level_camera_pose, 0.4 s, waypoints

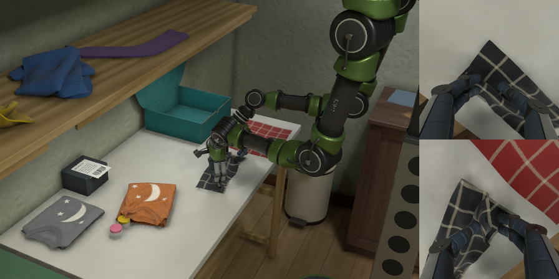R 126 1010 1669, 0 100 0, 96 0 30, 29, tips 0 -24 146, 12 22 147, -12 22 147. L 50 1012 1511, 0 100 0, -32 0 95, 29, tips 0 24 146, 12 -22 147, -12 -22 147. Base. Camera 1040, 1 49 87, 100 -3 0
R531752667500600500596500530029t500500500i500500500m500500500 L513753628500600500468500595029t500500500i500500500m500500500 B500500500

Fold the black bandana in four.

R531745668500600500596500530042t500494500i500507500m500507500 L512745627500600500468500595041t500506500i500493500m500493500
